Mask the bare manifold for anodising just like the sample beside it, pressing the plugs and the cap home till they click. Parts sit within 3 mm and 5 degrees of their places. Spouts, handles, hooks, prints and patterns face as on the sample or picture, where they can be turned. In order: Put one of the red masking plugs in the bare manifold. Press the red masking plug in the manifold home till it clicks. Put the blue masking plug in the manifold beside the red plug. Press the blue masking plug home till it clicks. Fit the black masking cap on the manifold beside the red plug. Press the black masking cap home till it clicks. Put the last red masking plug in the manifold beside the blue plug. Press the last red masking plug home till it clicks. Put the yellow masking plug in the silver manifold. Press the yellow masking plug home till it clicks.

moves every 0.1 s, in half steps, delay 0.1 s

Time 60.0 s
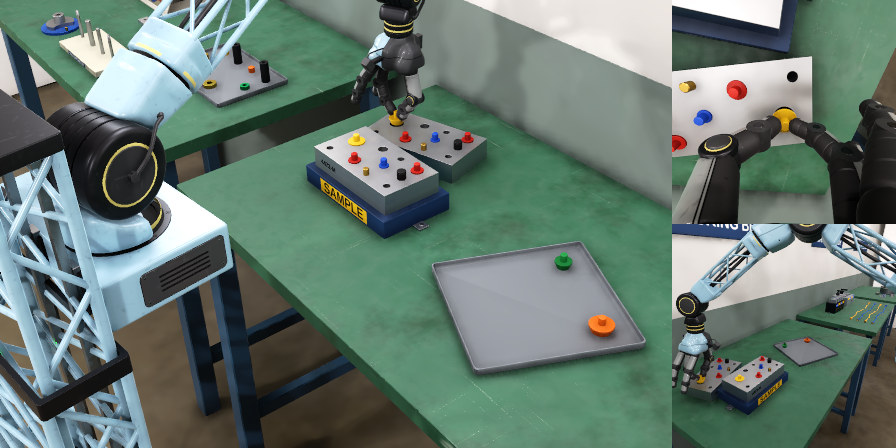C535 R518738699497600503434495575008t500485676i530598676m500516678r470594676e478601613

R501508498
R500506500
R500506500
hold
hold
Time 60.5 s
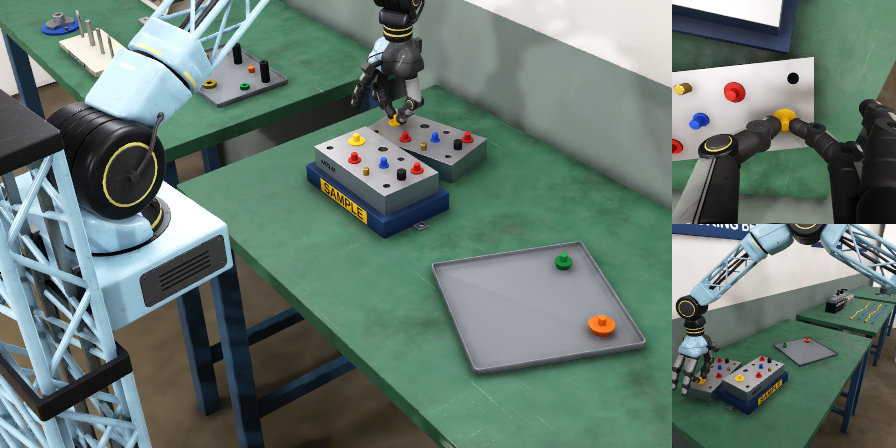C535 R518740699497600503434496575008t500485676i530598676m500516678r470594676e478602614

hold
R500498500502500501500t500504498m500494498
Rt500499500m500499500
R501500498502500501500m500501500
Rt500499500
Rm500501500
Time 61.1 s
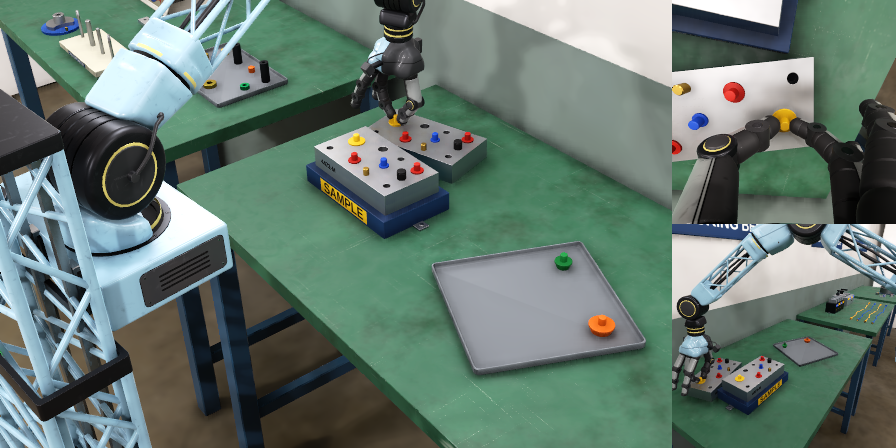C535 R518740699497600504434495575011t500483676i530598676m500517678r470594676e479602613

Rt500498500i500502499m500501500r500502499
Rt500494500i500505497m500505500r500506498
R500498500t500489500i500515491m500509500r500518491
R498492504498500499500t500488500i500516490m500511500r500520489
R494484508495500496500i500516489m500508500r500516490
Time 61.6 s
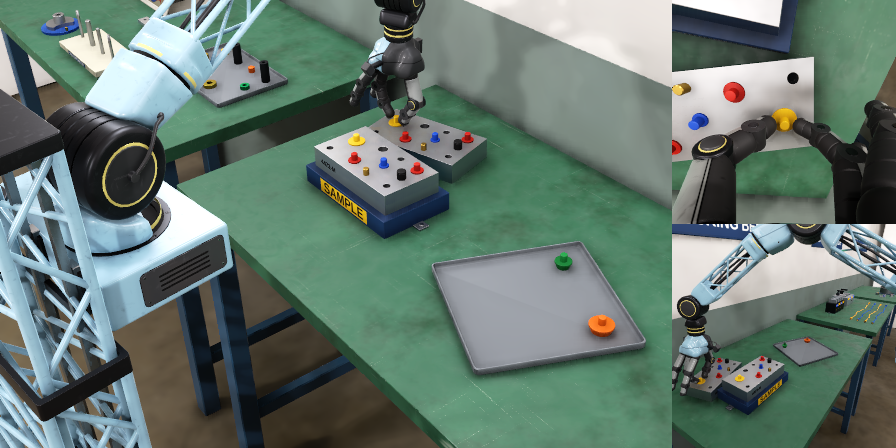C535 R518740699497600504434495575023t500477676i530606671m500523678r470605671e479602613

R484478517495500496500i500514489m500504500r500514489
R476476527497500497500i500511492r500510492
R475484528497500497500i500507494r500508493
R478496526497500497500
R487510514
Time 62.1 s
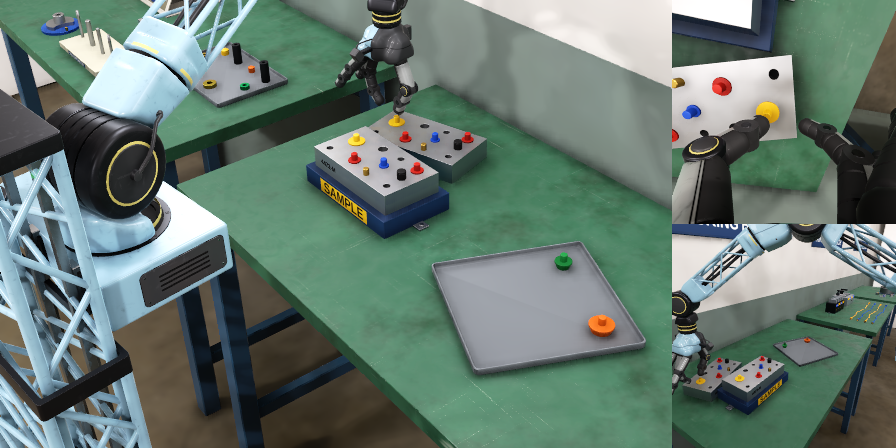C535 R513735705500600500434500575036t500470676i530623658m500529678r470623658e473601617

R498516504i500501499
R503522499r500501500
R500526500
R500534500
R500538500t500498501
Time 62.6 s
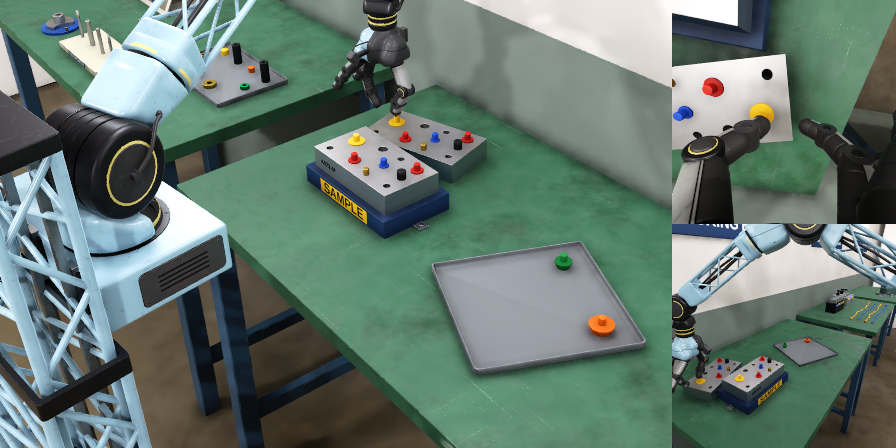C535 R513737706502600499435502576034t500471675i530624657m500529678r470625657e472603619

R497538501t500497502
Rt500496503
Rt500495503
hold
R500530500t500492504m500502500
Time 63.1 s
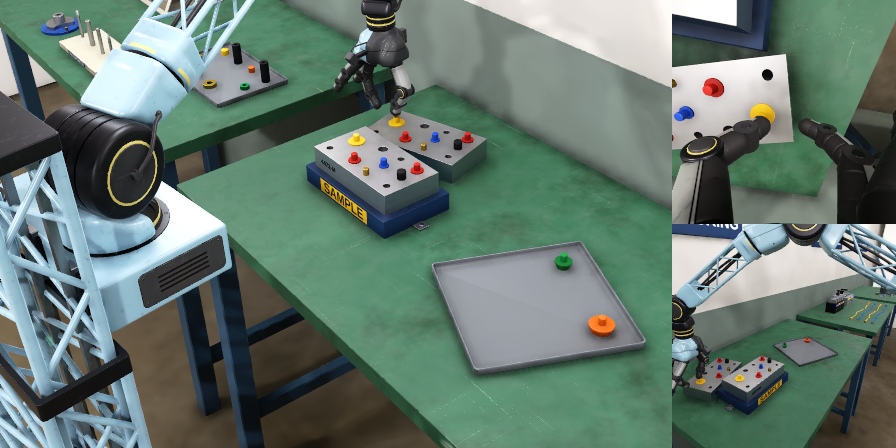C535 R513738706503600498435503576034t500471674i530624657m500529678r470625657e470604621

R501498498503500503500t500492504
R502462496502500501500t500491504m500502500
R499430493
R494410489t500500499
R489412480503500503500t500503498
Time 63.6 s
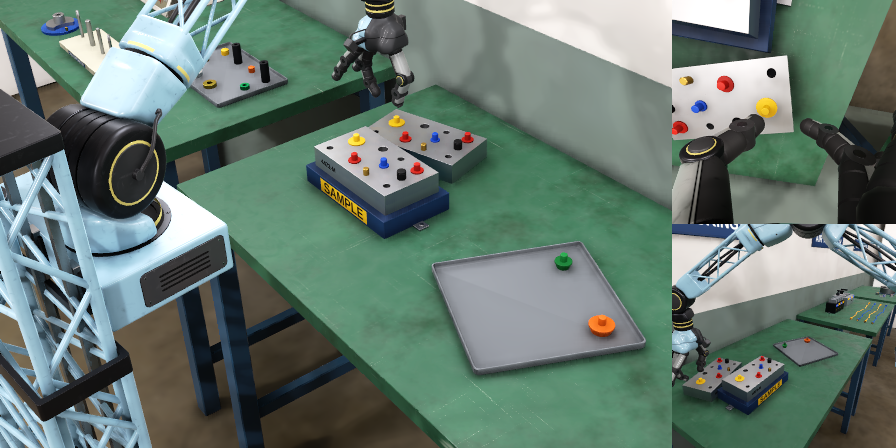C535 R512728705503600498435503576044t500463678i530624657m500531678r470625657e469599618

R482418471
R479434458501500503500
R473456456
R477478462
R484490471499500502500
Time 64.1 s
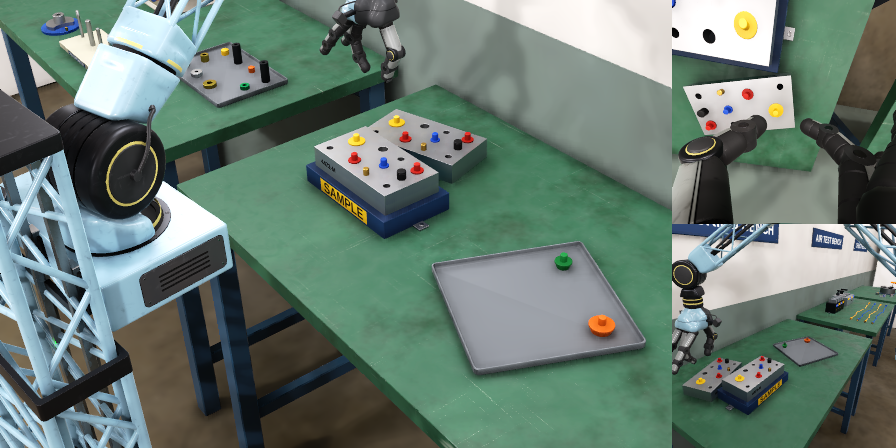C535 R507711695502600500435501576041t500466676i530624657m500531678r470625657e465582607

R490498483
hold
hold
hold
hold
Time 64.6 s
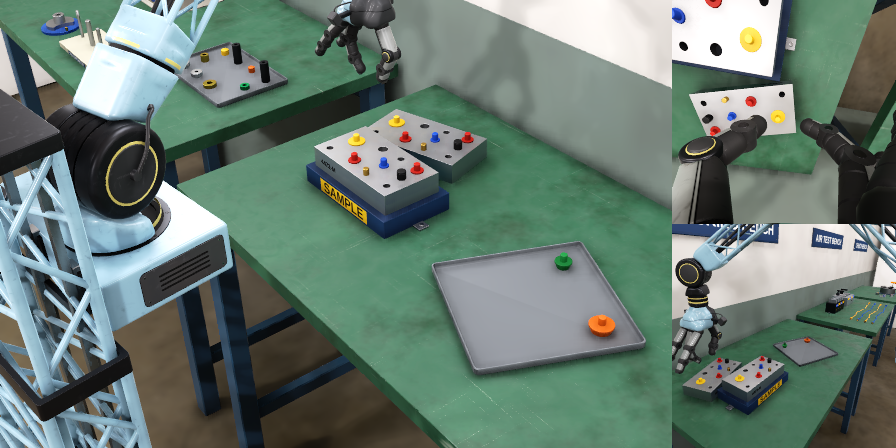C535 R505710693501600500435501576041t500466676i530624657m500531678r470625657e464578604

hold
hold
hold
hold
hold
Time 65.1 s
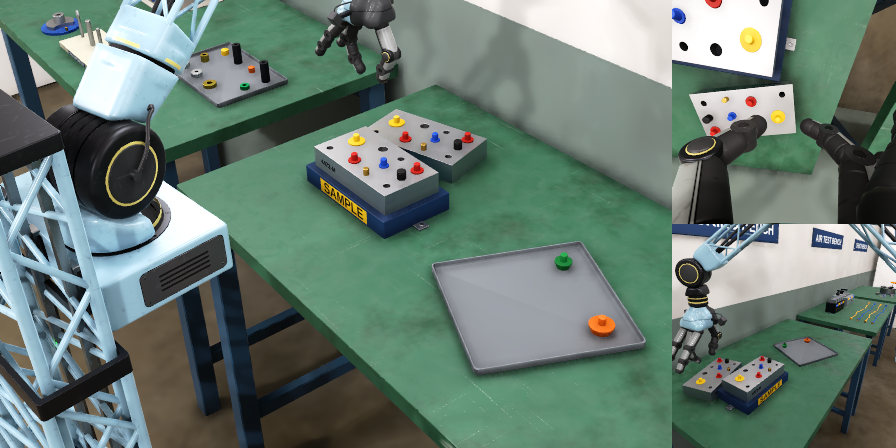C535 R505710692501600500435501576041t500466676i530624657m500531678r470625657e464578604

hold
hold
hold
hold
hold
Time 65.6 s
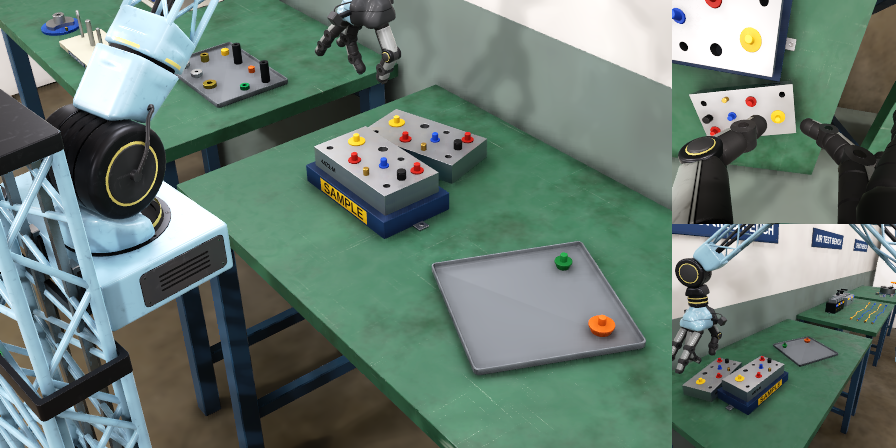C535 R505710692501600500435501576041t500466676i530624657m500531678r470625657e464578604

done
